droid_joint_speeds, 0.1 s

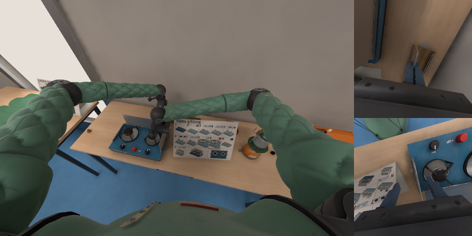R joints 71 24 -99 115 -113 82 -70, 571 63 193, 0 0 -100, 29 96 0, 70. L joints 80 25 -107 81 82 -67 -43, 854 69 144, 2 0 -100, 98 -20 2, 2. Torso joints 885. Base. Head -4 49. Camera 148 -6 861, 65 -4 -76, -7 -100 0

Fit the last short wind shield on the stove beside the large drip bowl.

[0.27, 0.35, 0.18, 0.39, 0.32, 0.17, -0.04, 0.37, 0.14, 0.47, -0.02, 0.27, 0.07, 0.06, 0.53, 1.00, -0.020, 0.000, 0.000, 0.00, 0.00, 0.00]
